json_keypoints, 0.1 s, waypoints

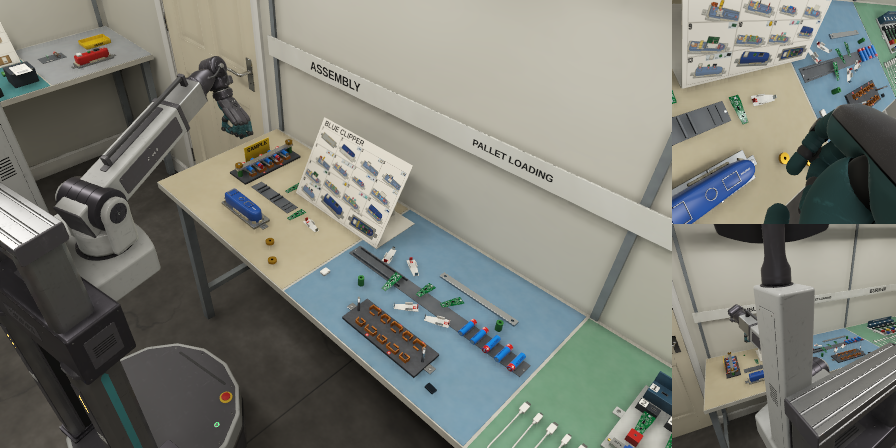R 587 19 1108, -22 18 -96, 18 -96 -22, 11, tips 17 26 104, 17 69 105, 6 36 87, -9 31 78, -19 32 70. Base. Camera -488 -1187 2065, 61 45 -65, 59 -81 -1
{"arm": {"points": [613.4, -2.4, 1223.3, 584.0, 34.5, 1111.9, 589.7, 4.4, 1104.8], "thumb": [17.2, 26.3, 104.0], "index": [17.3, 69.4, 105.3], "middle": [6.0, 36.1, 86.8], "ring": [-9.1, 31.2, 78.0], "little": [-18.6, 31.8, 70.3]}, "base": [0.0, 0.0, 0.000]}

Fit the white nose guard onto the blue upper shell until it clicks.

{"arm": {"points": [606.3, -68.2, 1213.8, 582.5, -28.9, 1101.8, 585.4, -60.2, 1094.9], "thumb": [17.0, 25.9, 104.2], "index": [16.8, 70.1, 105.3], "middle": [5.9, 36.2, 87.0], "ring": [-9.3, 31.2, 77.6], "little": [-17.4, 31.8, 69.9]}, "base": [-0.1, 0.4, 0.000]}
